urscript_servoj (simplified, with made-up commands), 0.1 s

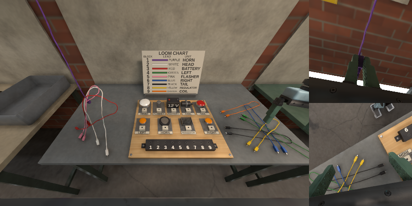R joints 142 77 -111 98 108 -109 40, 391 -472 236, -29 8 -96, 30 95 -1, 110. L joints 154 44 -61 95 52 -81 44, 501 276 797, 100 1 8, -1 100 -1, 11. Torso joints 431. Base. Head 0 45. Camera 182 0 544, 71 0 -70, 0 -100 0
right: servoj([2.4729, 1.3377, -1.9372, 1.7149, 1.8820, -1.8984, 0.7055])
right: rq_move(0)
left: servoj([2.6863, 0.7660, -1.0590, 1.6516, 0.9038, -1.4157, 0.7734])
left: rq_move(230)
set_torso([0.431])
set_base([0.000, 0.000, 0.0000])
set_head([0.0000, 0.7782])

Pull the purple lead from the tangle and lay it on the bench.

right: servoj([2.4734, 1.3385, -1.9368, 1.7155, 1.8820, -1.8986, 0.7057])
left: servoj([2.6908, 0.7290, -1.0629, 1.6515, 0.8835, -1.4357, 0.8002])
left: rq_move(255)
set_base([-0.001, 0.015, 0.0000])
